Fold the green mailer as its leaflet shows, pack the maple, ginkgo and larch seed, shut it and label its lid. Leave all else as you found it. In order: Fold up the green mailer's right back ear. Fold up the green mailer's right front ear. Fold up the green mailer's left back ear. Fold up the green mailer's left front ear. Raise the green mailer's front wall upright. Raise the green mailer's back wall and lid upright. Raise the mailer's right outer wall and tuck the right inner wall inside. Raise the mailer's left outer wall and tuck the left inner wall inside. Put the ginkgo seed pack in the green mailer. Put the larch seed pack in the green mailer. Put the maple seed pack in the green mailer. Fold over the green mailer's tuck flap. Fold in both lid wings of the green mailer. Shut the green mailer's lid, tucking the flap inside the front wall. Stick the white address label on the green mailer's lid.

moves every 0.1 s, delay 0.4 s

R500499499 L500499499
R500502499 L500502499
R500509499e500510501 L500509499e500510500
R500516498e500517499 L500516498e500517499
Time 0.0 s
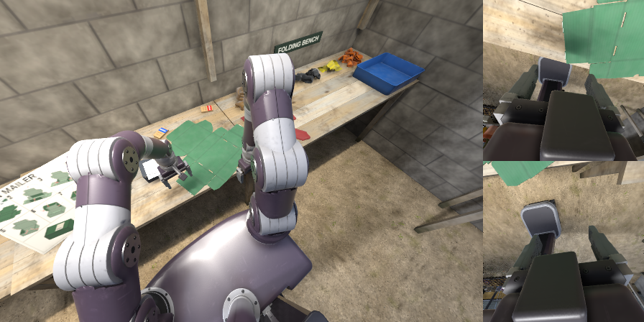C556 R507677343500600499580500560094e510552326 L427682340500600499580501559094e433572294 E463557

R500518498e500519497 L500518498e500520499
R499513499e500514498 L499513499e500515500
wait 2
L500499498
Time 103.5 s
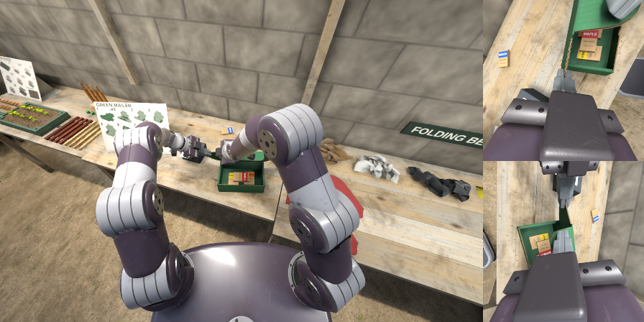C551 R475653376466575557500439579000e518556305 L458669390563574525500532405002e434582324 E500551

R503519506510498502500
R501517509510498502500
R501515510511498502500
R501511510510499501500
R501508509508499501500
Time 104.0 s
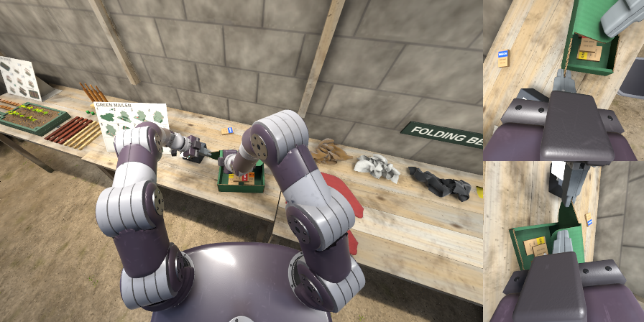C551 R476663377461562568499426567000e514565312 L458669391562574525501532405002e435582324 E500551

R503502501
R510492485502500500500
R520481473497499504510
R530474466490497512500
R540478471483497518509
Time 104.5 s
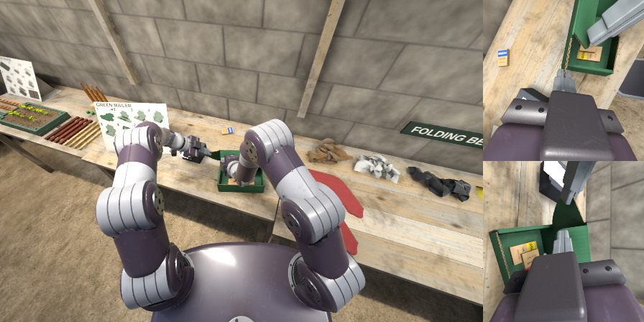C551 R476667381458550576500416555000e512573317 L458669391562574525501531405002e435582324 E500551

R551485482481500520500
R558493493481503520510
R561496498481504519500
R562496500482503517510
R562496500483502513500
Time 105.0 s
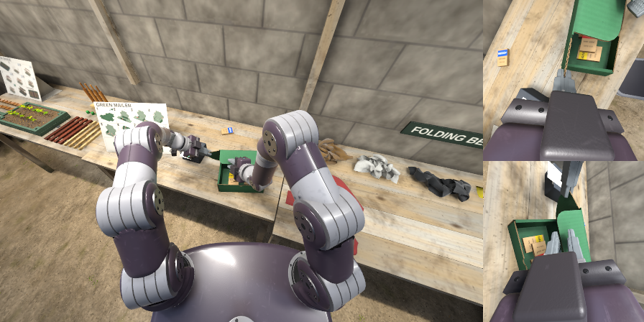C551 R490658368447553567512427567019e530560312 L458669391562574525501531405002e435582324 E500551

R560498505485499509500
R556500515487495504500
R549505527490490497500
R539509539493485489500
R529511543495484484500
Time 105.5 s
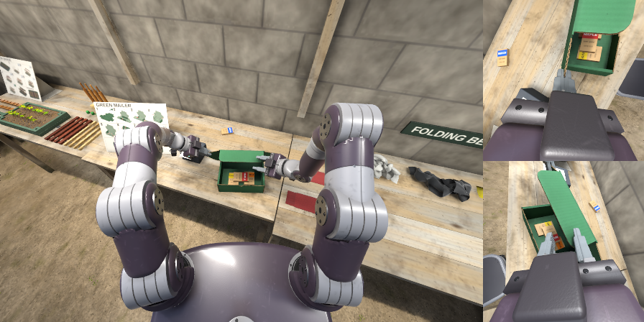C551 R522656367433554551533460585039e557560314 L458669391562574525501531405002e434582324 E500551

R521509537497487483500
R513505525499493487500
R506501511500497493500
R502499503
hold
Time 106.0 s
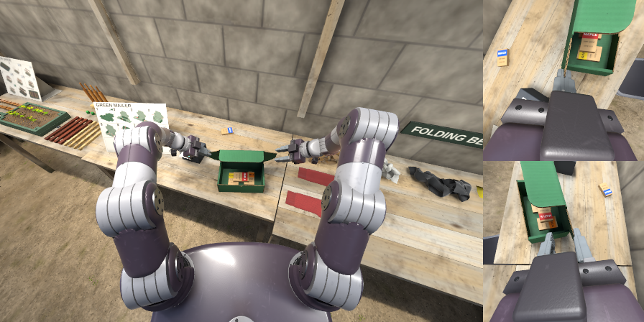C551 R541660385435571527506469595039e565570322 L458668390562574525501531405002e434582323 E500551

hold
hold
hold
R499500500
hold
R499500500
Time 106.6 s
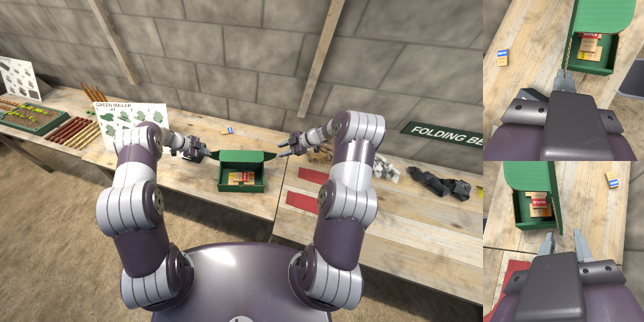C551 R542661388438575525502469595039e564571324 L458669390562574525501531405002e434582323 E500551

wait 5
R492510497501499499500
R484519496502497498487
R483520498502498498500
R488514502501499499461 L500502499500501501500
R494507502 L502502500501503501500
